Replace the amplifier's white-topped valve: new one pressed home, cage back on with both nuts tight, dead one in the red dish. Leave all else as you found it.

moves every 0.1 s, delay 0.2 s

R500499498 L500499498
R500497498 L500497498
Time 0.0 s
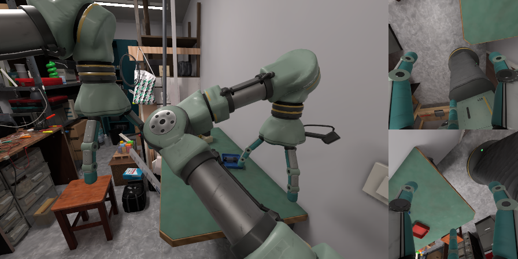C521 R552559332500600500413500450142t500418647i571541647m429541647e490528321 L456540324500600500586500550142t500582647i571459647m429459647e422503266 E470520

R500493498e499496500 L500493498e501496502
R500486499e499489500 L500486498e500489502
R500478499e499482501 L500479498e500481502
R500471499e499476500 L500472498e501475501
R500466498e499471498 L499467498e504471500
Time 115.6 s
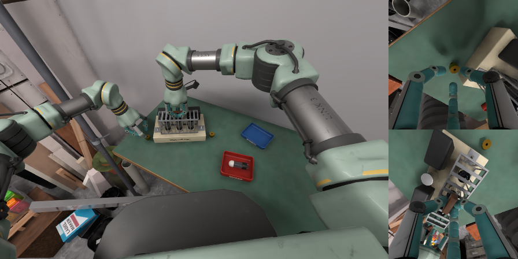C550 R481611368499600509504509400010t500478647i507505647m494506647e546541335 L438637362530595501544485589033t500524647i521488647m479488646e389570301 E494550

Rt500493499i513507499m486507499
Rt500497500i511505500m488506500
Rt500502499m491504500
Rt500505500
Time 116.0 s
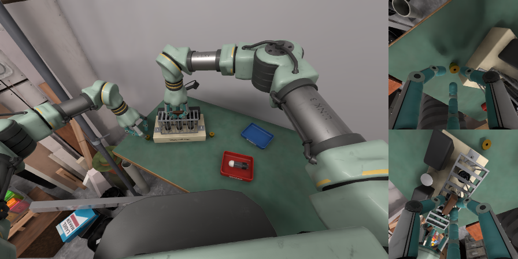C550 R481612368499600509505509400025t500472647i515509646m486509646e545542335 L438637362530595501544485589033t500524647i521488647m479488646e389570301 E494550

R502499501
R502493501m498500500
R503486500t500499500i503502501m497501501
R510481500499498501500t500499500i502501500m498500500
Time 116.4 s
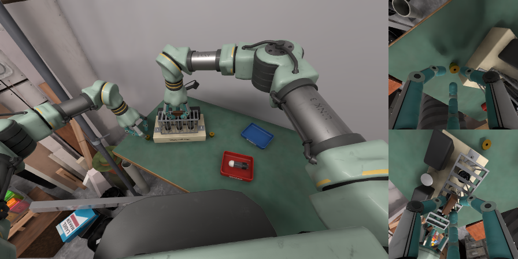C550 R481612368499600509505509400030t500476647i520511646m481512646e545542335 L438637362530595501544485589033t500524647i521488647m479488646e389570301 E494550

R520482500499496502500
R538488500498491504500
R554494501498487506500
R566503501498484507500
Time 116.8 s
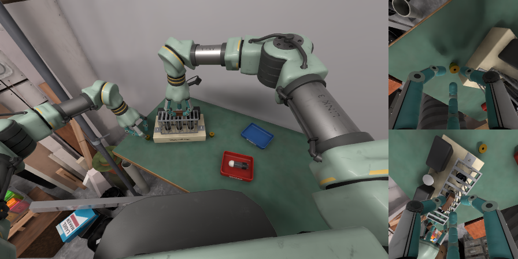C550 R484606368498600508507508401033t500475647i521512647m478512647e548539334 L438637362530595501544485589033t500524647i521488647m479488646e389570301 E494550

R570511501498482509500
R567525501498481509500
R561537501499480510500
R551551501499481510500
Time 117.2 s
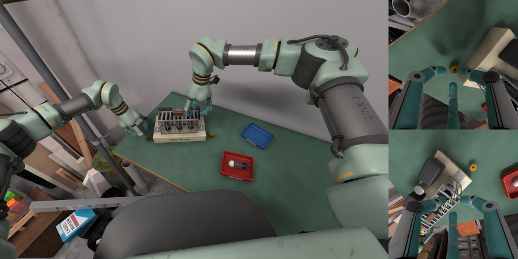C550 R503607367489599505523508403033t500475647i522512646m478512647e569539333 L438637362530595501544485589033t500524647i521488647m479488646e389570301 E494550

R542558501500482510500
R532556501500485508500
R525548501501487507500
R518537501501490505500
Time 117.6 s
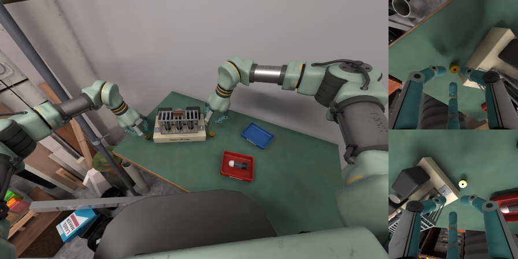C550 R520625368477597501544511411033t500475647i522512646m478512647e590553328 L438637362530595501544485589033t500524647i521488647m479488646e389570301 E494550

R515528501501493504500
R510519501
R508513501500497502500
hold
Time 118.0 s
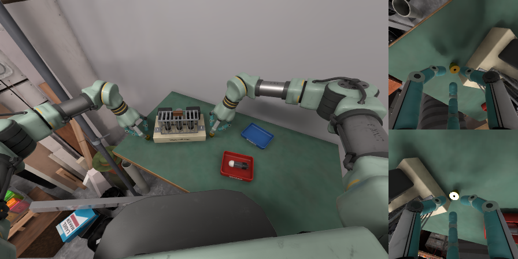C550 R524634367472596499551514415033t500475647i522512646m478512647e593559326 L438637362530595501544485589033t500524647i521488647m479488646e389570301 E494550

hold
hold
hold
R501506501 L503504501
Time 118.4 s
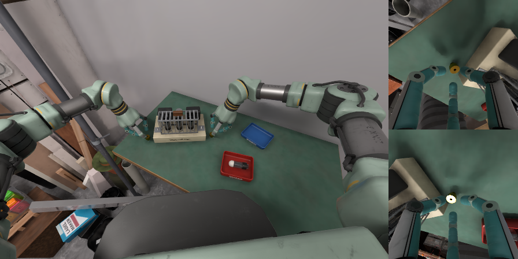C550 R525637367471596499552515416033t500475647i522512646m478512647e594561325 L438637362530595501544485589033t500524647i521488647m479488646e389570301 E494550

R500511501 L504508501500499501500
R498516501 L506513501
R498517501 L506515501
R498517501 L506515501
R498516501500500501500 L506514502
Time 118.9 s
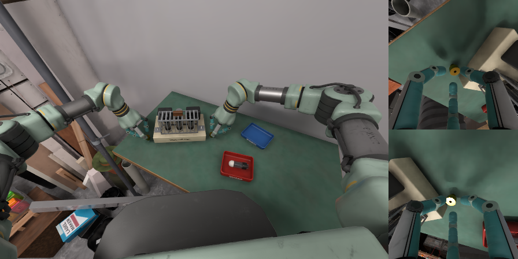C550 R524640367471596499552515416033t500475647i522512646m478512647e593563325 L439639362529596502543485589033t500524647i521488647m479488646e389571301 E494550

R498513501 L505511502
R499510501 L505509502
hold
L503503501
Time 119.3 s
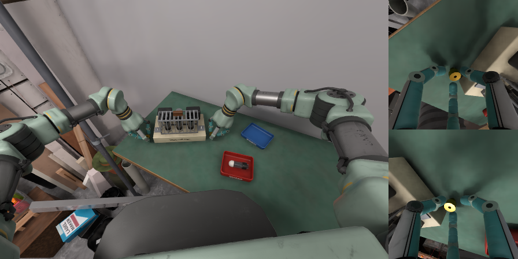C550 R523645367471596499552515416033t500475647i522512646m478512647e592566325 L440644363529596502543485589033t500524647i521488647m479488646e391574302 E494550

R501501501
Rt500505500i497498500m504499500 Lt500495500i496502500m503502501
Ri496498500m504498500 Lt500494500i495503500
Rt500506500m504498500 Lt500494500m504502500
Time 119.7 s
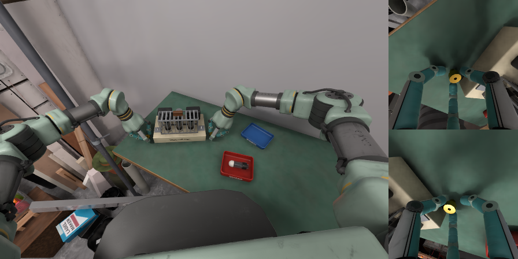C550 R523646367471596499552515416032t500476647i521512646m479512647e591567325 L440645363529596502543485589032t500523647i521488647m479488646e391574302 E494550

Rt500501500i496498500m502499500 Lt500494500i495503500m505503500
Ri496498500m500500499 Lt500499500i495503500m501501500
Ri496498500 Lt500500499i495503500
Ri496498500 Lt500495498i497502499m504503498
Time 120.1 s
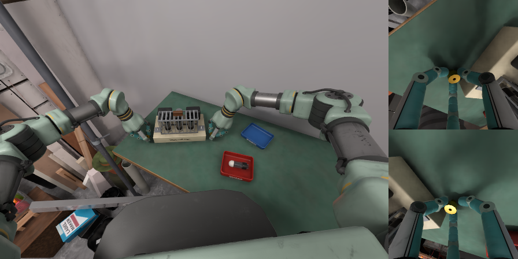C550 R523646367471596499552515416025t500479647i516509646m481511647e591567325 L440645363529596502543485589023t500518648i515491647m482489648e391574302 E494550

Ri496498500 Lt500490496i494504496m510506495
Ri496498500m499500500 Lt500488496i491505494m513507494
Ri496497500 Lt500490496m512508494
Rt500505498i496497498m504498499 Li491505495
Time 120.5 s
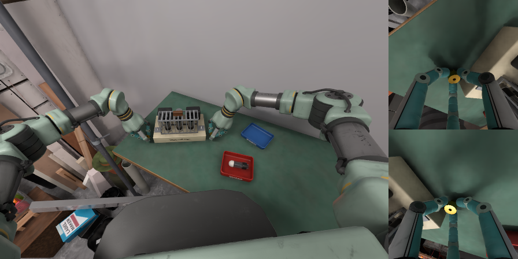C550 R523646367471596499552515416023t500479647i513508647m480512646e591567325 L440645363529596502543485589020t500517647i514492647m482489647e391574302 E494550

Rt500508497i494496496m508495497 Lm512509494
Ri495497496m507496497
R501496501t500507497i494496496m507495497 L502496501
R501493501t500508496i493495495m508494496 L502492501
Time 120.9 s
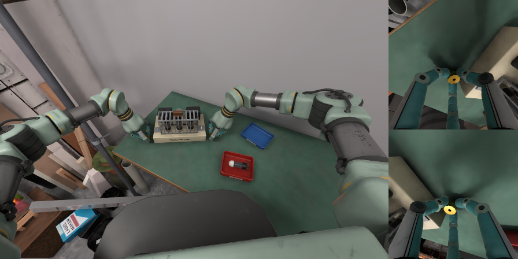C550 R523646367471596499552515416020t500481647i511507646m481511646e591567325 L440645363529596502543485589020t500516647i514492646m482488647e391574302 E494550

R502489501t500508497i493495496 L501488501
R502488501 L501487501
R502488501 L501488501m511510494
R502491501 L502491501
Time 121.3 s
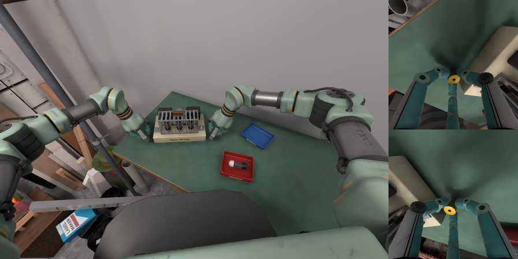C550 R523644367471596499552515416019t500481646i510506645m481511646e591566325 L440643363529596502543485589020t500516647i514492646m482488647e391573302 E494550

R502494502 L502494501
hold
hold
R501499501
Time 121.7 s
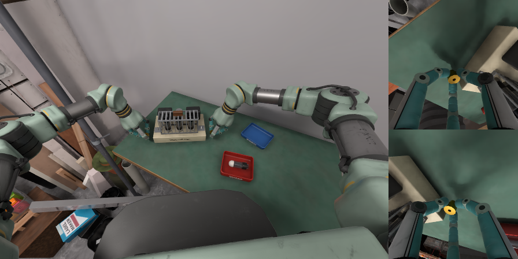C550 R523641367471596499552515416019t500481647i510507645m481511646e592564325 L440640363529596502543485589020t500516647i514492646m482489647e390572302 E494550

Ri494495496m507493496 Li491504495
hold
hold
R498494503 L506494504
R493486504499500501500 L511487507
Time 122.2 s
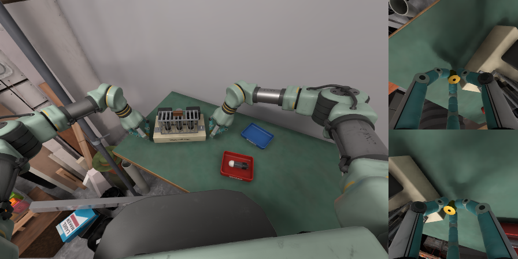C550 R523641367471596499552515416019t500481647i510506645m481511646e592564325 L440640363529596502543485589020t500516647i513491646m482489647e390572302 E494550

R484476508499500502500t500508496i495495497m507493496 L521476512
R477469510499500503500 L527469515
R474469512499500503500 L530467516499501499500
R474474512499500503500 L527471514
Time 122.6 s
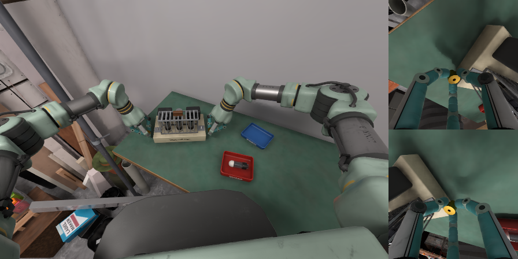C550 R520636368470595498552515416019t500481647i510506645m481511646e591563326 L444636365529596502543485589020t500516647i513491646m482489647e392570303 E494550

R479484510 L522480512
R484492508499500502500 L517488509
R492500505 L511497506
R497505503 L507502504
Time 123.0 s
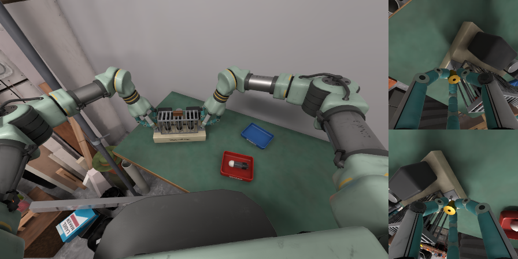C550 R511629371467594497552516416019t500481646i510506645m481510646e585559329 L451628369530595501544485589020t500516647i513491646m482489647e398565309 E494550

L504504502
hold
hold
Lt499491496i492504496
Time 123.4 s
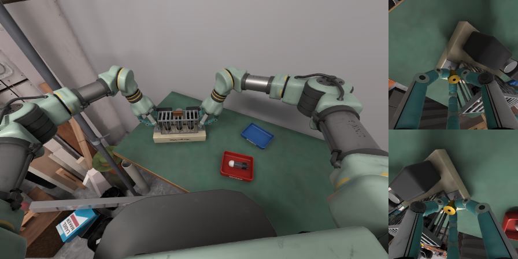C550 R509630372467594497552515416019t500481646i510506645m481510646e582560330 L453628370530595501544485589020t500516647i513491646m482489647e400565310 E494550

hold
Rt500509496i496496497m507492496
hold
R502500501
R502502501 L502502501
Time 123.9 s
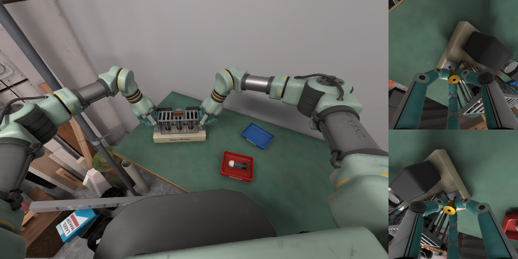C550 R509630372467594497552515416019t500481646i511506645m481510646e582560330 L453628370530595501544485589020t500516647i513491646m482489647e400565310 E494550

R503504500501501500500 L502505500501499499500
R503506500 L502507500501499498500
R503507501 L502508500
R503506501 L503507501t499491496i493504497m513510493
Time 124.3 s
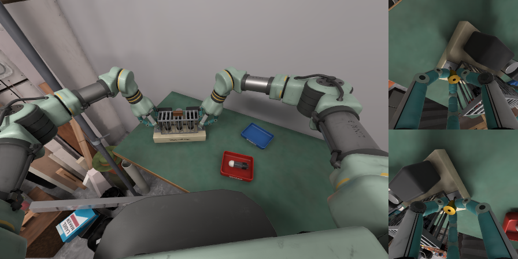C550 R509631372467594498551516416019t500481646i511506645m481510646e583561330 L453629369531595502543485589020t500516647i513491646m482489647e399567309 E494550

hold
R502502501
L502500501
hold
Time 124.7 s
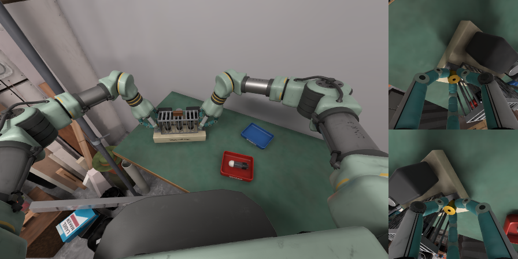C550 R510632372467594498551516416019t500481646i511506645m481510646e583561330 L453631369532595502543484589020t500516647i514491646m482489647e399568309 E494550

Ri496496498
hold
hold
R502503501 L502501501
R502505501t500507497i497496498m506495497 L502503501t499493497i494503497m510508495
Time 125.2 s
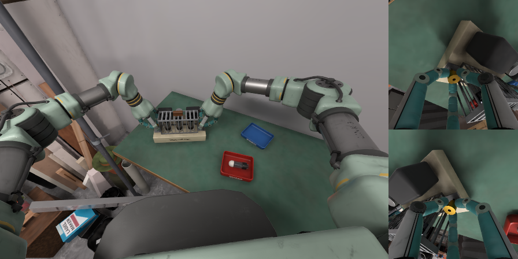C550 R509632372467594498551516416020t500481646i511506646m481510646e582561330 L453631369532595502543484589020t500516647i514491646m482489647e399568309 E494550

R502506501t500502499i499499499m502498499 L502504501t500498499i498501499m503503499
Rt500499500i501500500m499500500 Lt500501500i501500500m499500500
Rt500498500i502501500m498501500 Lt500502500i502499500m498499500
Rt500497500i503502500m497501500 Lt500503499i504498500m498498499
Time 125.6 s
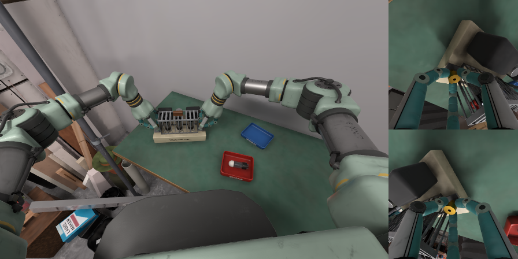C550 R509633372467594498551516416021t500480646i511507646m481511646e582562330 L453632369532595502543484589022t500518647i514492646m481489647e399569309 E494550

Rt500496500i503502500m496502500 Lt500504499i504497500m497498499
Rt500497500i504502500m498501500 Lt500506500i506497501m495497500
Ri507504501m500500501 Lt500505500m498499500
Lm501501500
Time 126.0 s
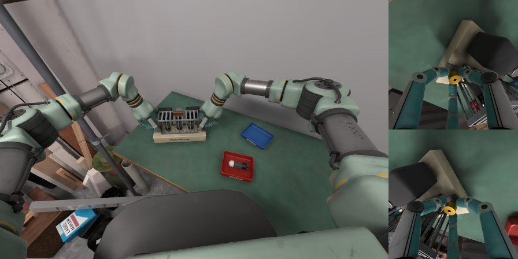C550 R509634372467594498551516416028t500476647i514508646m478512646e582562330 L453632369532595502543484589029t500521647i518489646m479487647e399569309 E494550

Ri505503501 Lt500501500
R503499502m501500500 L502498501
R505494502 L500493501
R507489502500501501500t500496500i504502500m497502500 L498488501499499500500t500504500i504498500m497499500
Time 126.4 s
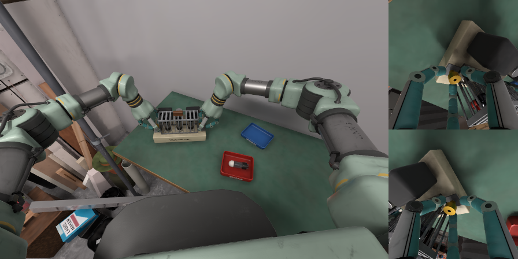C550 R509634372467594498551516416033t500475647i521512647m478512647e582562330 L453632369532595502543484589034t500525647i521488647m478487647e399569309 E494550

R510487502498506501500t500495500i505503500m496503500 L495486500498494499500t500505500i505497500m495498500
R512489503495513502500 L492488499495488498500t500504500m496498500
R514493503493519502500 L490493498493482497500
R514496504492522502500 L489497498492478497500e489507491
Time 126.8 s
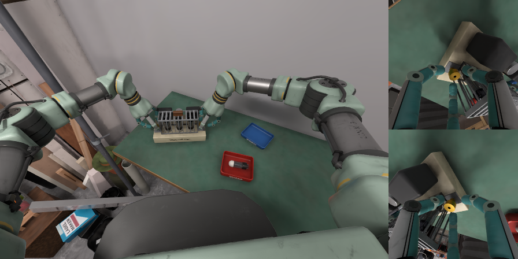C550 R511630372466594499548516414041t500471647i525514647m475514647e584561329 L452629369532595502540484590041t500529647i525486647m476486647e398567309 E494550

R514499504491523502500 L490501498491477497500
R513501504490523503500 L490502497491476497500
R513502504490523503500 L490502497491476497500
R513502504490523503500 L490502497491477497500
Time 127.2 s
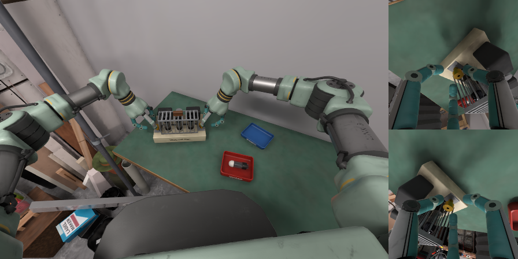C550 R515629373464593499527509404044t500470647i526515647m474515647e587561328 L448628368535594502518491598044t500530647i526485647m474485647e395568306 E494550

R513501504490523502500 L491502498490477496500
R513501504490523502500 L490502497490477496500
R513502504490523502500 L490502497490477496500
R513502504490523503500 L490502497490477497500
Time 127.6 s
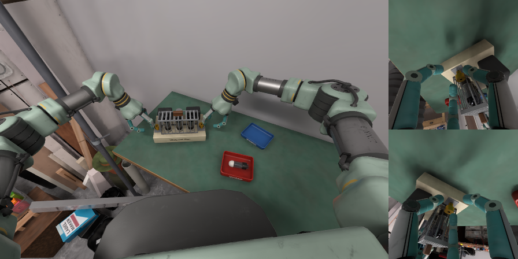C550 R518629374461592498501499400044t500470647i526515647m474515647e590563327 L444629367539592502492501600044t500530647i526485647m474485647e392570304 E494550

R513502504490523503500 L490502498490478497500
R513501504490521503500 L491502497490479497500
R511501503491518502500 L493502498491482497500
R509501503493515501500 L495501499493485498500
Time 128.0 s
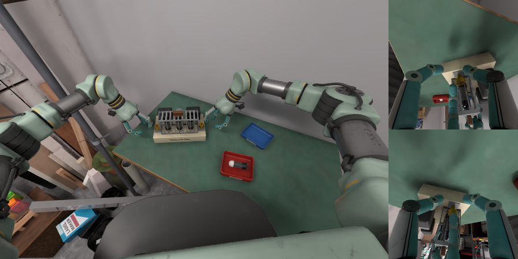C550 R521630375458591498477488404044t500470647i526515647m474515647e593564325 L441630366542591502468513594044t500530647i526485647m474485647e389572301 E494550

R507501502495511501500 L497501500495489499500
R505501502496507501500 L498500500496492499500
R504501501498504501500
hold
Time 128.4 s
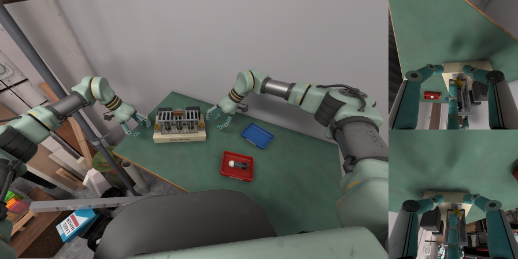C550 R524630375457590499461480410044t500470647i526515647m474515647e595565324 L439630365544590502453521586044t500530647i526485647m474485647e388574299 E494550

hold
hold
R500505503499500500500 L503505500
R499511504 L504510498
R498515505 L505514497
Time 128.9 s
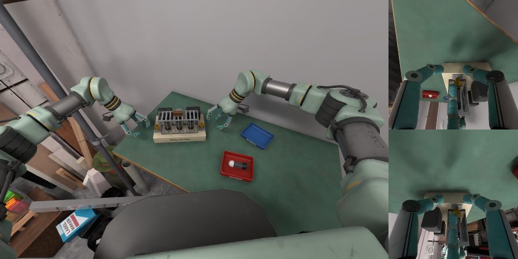C550 R524630375456590499460479411044t500470647i526515647m474515647e595565324 L438630365544590502451522584044t500530647i526485647m474485647e387574299 E494550

R496515506499500500500 L507514496
R485511511 L518510493
R476507513 L528506490
R476503503e480500509 L528502499
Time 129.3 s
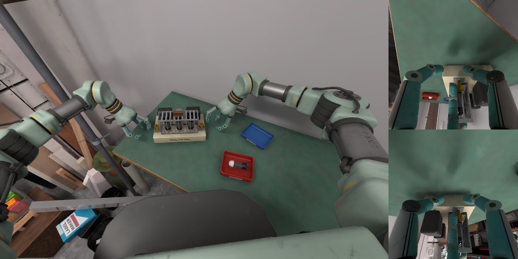C550 R523634376456590498460478411044t500470647i526515647m474515647e593567325 L439634364544590502451522584044t500530647i526485647m474485647e388576298 E494550

R487501491e498498501 L517500511
R503500484e514496495 L500500518
R515501484 L489499519
R513501482 L490499520500499501500
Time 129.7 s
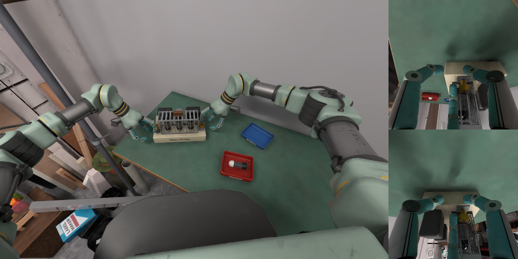C550 R516635378457590497460478411044t500470647i526515647m474515647e587568327 L446636363544590502451522584044t500530647i526485647m474485647e390578299 E494550

R505501479m503503500 L499499523500499501500m499504500
R490501481 L514499520
R482502486m502509501 L522500516
R489503484m498512503 L515501516m490501503
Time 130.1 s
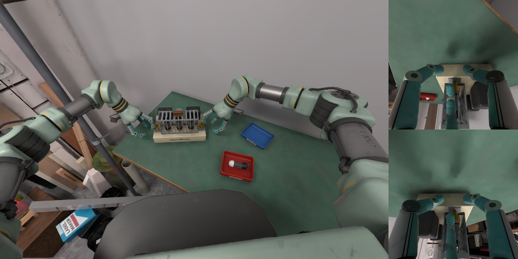C550 R519635371457590498459478412041t500470647i526515647m475507645e594567324 L443635369544590502451522584041t500530647i526485647m481482645e395576304 E494550

R503504481m491516505 L500502518m485499504
R519504491m485514506 L485502509m486495504
R528501508m494503501 L476500494m496498501
R522501527m499497500 L482500475m502498500
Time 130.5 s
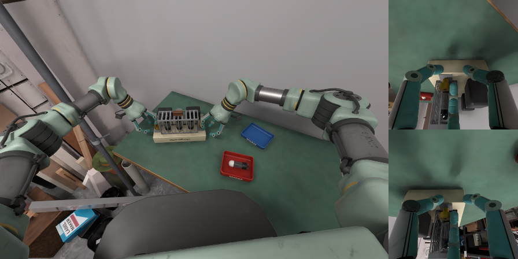C550 R516635367456590498459478411041t500470647i526515647m479515646e594567324 L446635373544590502451522584043t500530647i526485647m475487646e399575307 E494550

R509500538m501495499 L494500463m504499499
R491500539 L512500463
R478500531 L525499471
R479500511 L525499490m501500500
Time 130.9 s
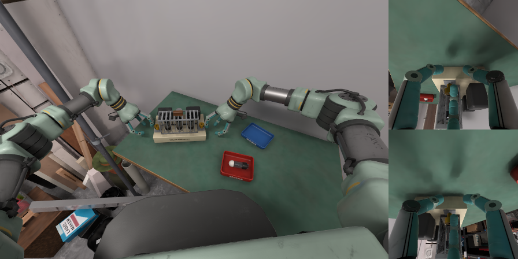C550 R522635372456590497459478411045t500470647i526515647m473517647e595567323 L440635369544590502451522584045t500530647i526485647m472485647e392576302 E494550

R488500494 L516499508
R505500485 L500499517
R515500484 L490499518
R513501482m502502500 L490499520
